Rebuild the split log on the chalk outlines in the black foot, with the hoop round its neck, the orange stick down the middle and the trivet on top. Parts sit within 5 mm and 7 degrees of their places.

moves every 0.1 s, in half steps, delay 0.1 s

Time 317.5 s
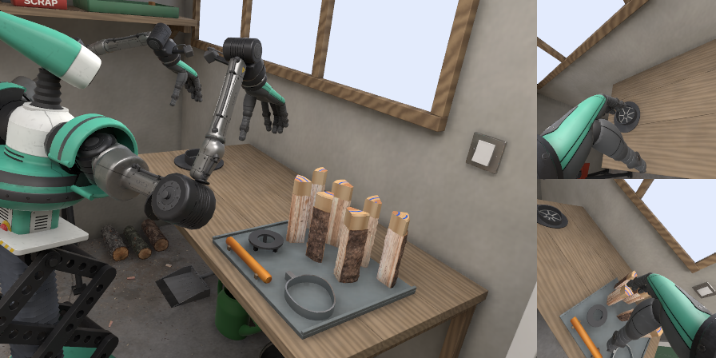C522 R501575503500600500557500582096t515488623i521606624m504606625r487607622l472604602e469594441 L442582598500600500443500418096t515512623i521394624m504394625r487393622l472396602e351558607

hold
R500498500
R498494499
R498488499e504494505 L500502500e497494500
R500482497e504488505 Le496488499
R498476499e503482502 Le494484501
R497474498e502478501 Le494484501
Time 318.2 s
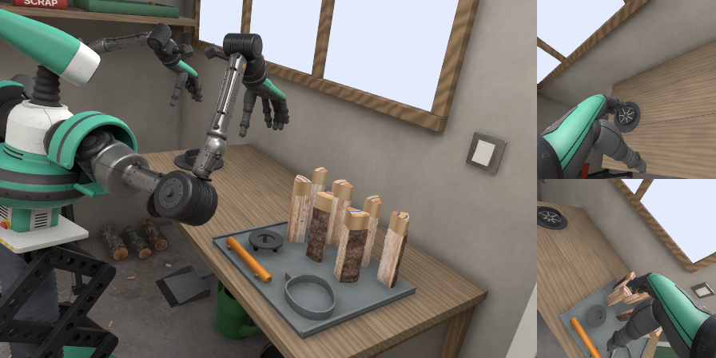C522 R501572503499600500557500582096t515488623i521606624m504606625r487607622l472604602e470592442 L443583598500600500443500418096t515512623i521394624m504394625r487393622l472396602e350556607

R498468499501500498500e498470499 Le493478500
R498468499e498468496 L499504502e493478500
R500462500e498462496 Le493476500
R498460499e498458496 Le494474498
R500458500e498456496 Le492472497
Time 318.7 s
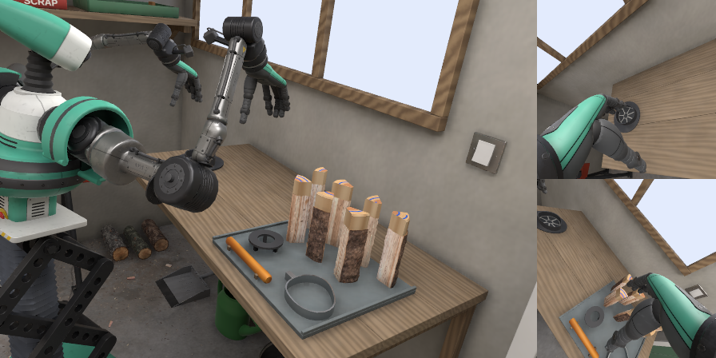C522 R501562503500600501557500582096t515488623i521606624m504606625r487607622l472604602e470583441 L442583598500600500443500418096t515512623i521394624m504394625r487393622l472396602e348550607

R500456500e500456500 L500502500e494474498
R500454500e502454501 Le496476499
R500450500e498452499 Le496472499
R500454500498502499500e496450495 Le495470496
R498456499e498454496 Le497472498
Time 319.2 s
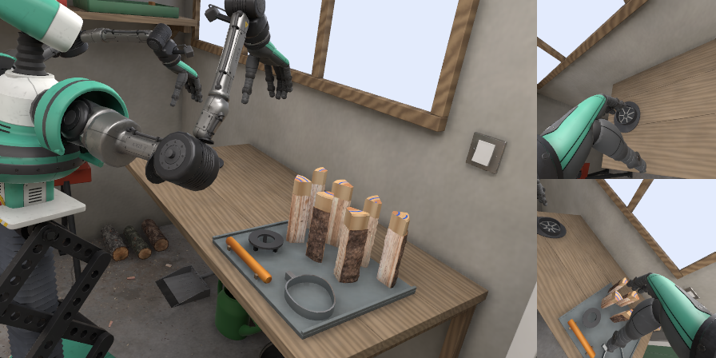C522 R501551503500600500557500582096t515488623i521606624m504606625r487607622l472604602e470571441 L443583598500600500443500418096t515512623i521394624m504394625r487393622l472396602e347543606

R498460499e498458496 Le497474498
R500456500e498456496 Le497474498
R502462501e498460496 Le498474499
R500462500e498460496 L500500500e498474499
R500460500e496458495 Le500468497
